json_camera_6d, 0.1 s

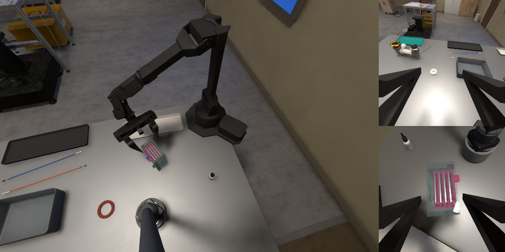R -153 68 588, 34 77 54, -76 56 -33, 66. L -696 403 189, -25 -41 88, 95 -28 14, 66. Camera 653, 0 -52 -85
{"right": {"position": [-0.153, 0.068, 0.588], "rotation": [0.556, 0.296, -0.776, -0.760, 0.558, -0.332], "gripper": 0.066}, "left": {"position": [-0.696, 0.403, 0.189], "rotation": [-0.185, -0.870, -0.457, 0.951, -0.276, 0.140], "gripper": 0.066}}

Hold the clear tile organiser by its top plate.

{"right": {"position": [-0.150, 0.073, 0.591], "rotation": [0.556, 0.296, -0.776, -0.760, 0.558, -0.332], "gripper": 0.066}, "left": {"position": [-0.696, 0.404, 0.189], "rotation": [-0.184, -0.870, -0.458, 0.951, -0.276, 0.141], "gripper": 0.066}}
